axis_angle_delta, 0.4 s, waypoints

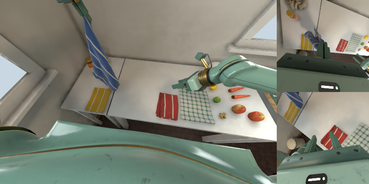R 401 -151 295, 30 47 -83, 72 -68 -12, 44. L 545 290 493, 20 -17 -96, -2 -98 17, 2. Base. Head 8 60. Camera 109 9 677, 50 7 -87, 14 -99 0

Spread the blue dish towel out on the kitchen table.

right position: 0.0 0.0 4.1; rotation: -0.41 0.13 -0.90 0.2
left position: 0.0 0.0 4.0; rotation: 0.44 0.44 -0.79 0.4; gripper: 0.0
base: 0.0 0.0 -0.1
head: 0.3 -0.1
